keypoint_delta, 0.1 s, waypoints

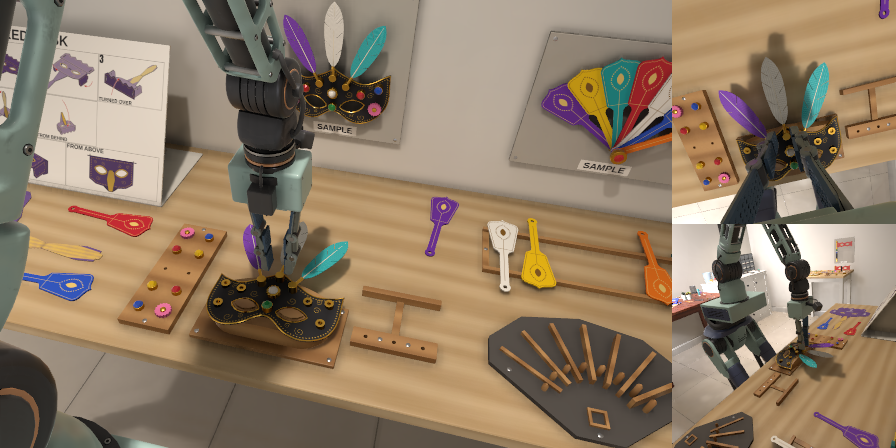R -74 525 500, 0 100 0, 98 0 -21, 23. Camera 615, 2 67 74, 100 -3 0

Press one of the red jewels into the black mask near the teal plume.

R467497498505500489497500512
